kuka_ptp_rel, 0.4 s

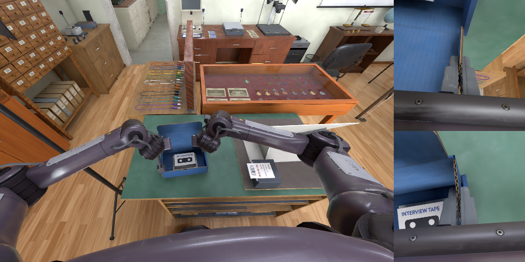R joints 58 34 -75 105 -71 -59 147, 527 -88 171, 58 -3 -81, -7 -100 -2, 3. L joints 56 38 -74 108 -70 -59 -34, 526 115 171, 59 4 -81, -9 100 -2, 3. Torso joints 834. Base. Camera 133 -9 739, 62 -8 -78, -12 -99 0

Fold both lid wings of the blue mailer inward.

R: PTP_REL {A1 6.40, A2 6.27, A3 -22.95, A4 7.37, A5 36.24, A6 -7.72, A7 -16.11}
R: GRIP(3.2)
L: PTP_REL {A1 6.55, A2 6.87, A3 -24.33, A4 7.14, A5 40.42, A6 -7.62, A7 -19.78}
L: GRIP(17.8)
